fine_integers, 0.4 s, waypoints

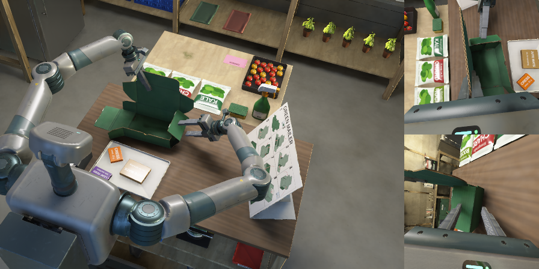R 708 -143 76, 11 84 -53, 2 -53 -84, 61. L 778 59 199, 0 -43 -90, -100 -4 2, 2. Base. Camera -430 -503 1529, 61 15 -78, 32 -95 7
70767,-14253,7631,-21316,493,-1303,6104,77756,5910,19929,20151,-19349,4342,246,0,0,0

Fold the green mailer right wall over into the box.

70648,-10416,8176,-25093,91,-1624,6104,77536,5684,18414,20044,-19347,4074,10,17,7,-1
